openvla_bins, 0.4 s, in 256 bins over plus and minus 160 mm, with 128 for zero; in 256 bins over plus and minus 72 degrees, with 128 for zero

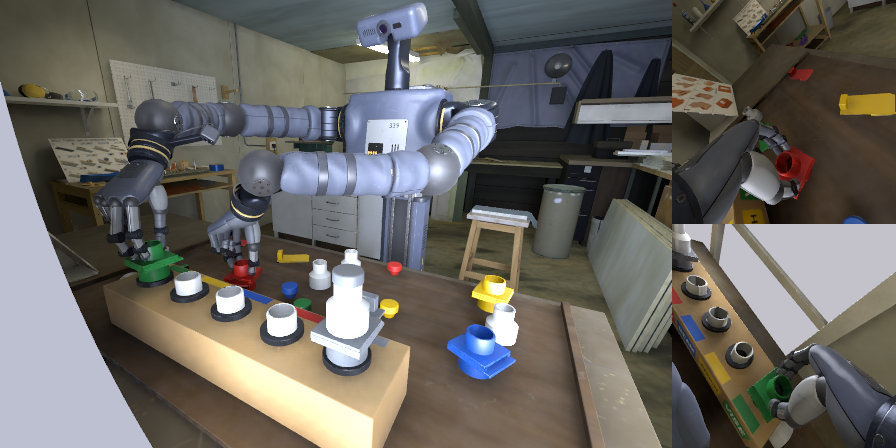R -300 35 490, 3 96 28, -10 28 -95, 34, tips 16 22 124, 24 70 126, 7 71 125, -10 43 55, -22 41 51. L -188 81 616, -1 95 30, 75 20 -63, 42, tips 15 -17 125, 24 -74 125, 6 -75 126, -10 -40 66, -21 -39 59. Base. Camera 321, 0 -96 -29

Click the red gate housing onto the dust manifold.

129 105 124 127 131 125 122 128 125 128 127 132 128 128 132 128 128 127 134 128 127 133 128 130 128 128 128 128 75 128 123 128 128 133 128 128 133 128 128 128 128 128 128 128 128 128 128
